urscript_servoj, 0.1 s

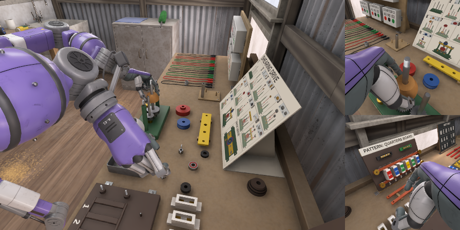R joints 141 36 -106 108 -121 95 -26, 603 -156 239, 54 18 -82, 31 -95 0, 25, tips 16 19 106, 16 74 108, 6 44 74, -10 40 66. L joints 122 75 -104 119 39 -55 120, 563 298 121, 40 -41 -82, -71 -70 0, 33, tips 16 -14 125, 15 -80 125, 6 -45 63, -10 -43 55. Torso joints 404. Base. Camera 606 -421 529, 5 82 -58, 100 -6 0
servoj([2.4598, 0.6219, -1.8530, 1.8852, -2.1069, 1.6537, -0.4615]) # right
rq_move(189) # right
set_thumb([0.016, 0.019, 0.106]) # right
set_index([0.016, 0.074, 0.108]) # right
set_middle([0.006, 0.044, 0.074]) # right
set_ring([-0.010, 0.040, 0.066]) # right
servoj([2.1286, 1.3165, -1.8235, 2.0749, 0.6831, -0.9524, 2.0900]) # left
rq_move(167) # left
set_thumb([0.016, -0.014, 0.125]) # left
set_index([0.015, -0.080, 0.125]) # left
set_middle([0.006, -0.045, 0.063]) # left
set_ring([-0.010, -0.043, 0.055]) # left
set_torso([0.404])
set_base([0.000, 0.000, 0.0000])

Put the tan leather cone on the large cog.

servoj([2.4590, 0.6222, -1.8536, 1.8855, -2.1077, 1.6530, -0.4609]) # right
set_index([0.017, 0.073, 0.108]) # right
servoj([2.0709, 1.2906, -1.8867, 2.0443, 0.5575, -0.8923, 2.1935]) # left
rq_move(207) # left
set_thumb([0.017, -0.027, 0.124]) # left
set_index([0.016, -0.068, 0.124]) # left
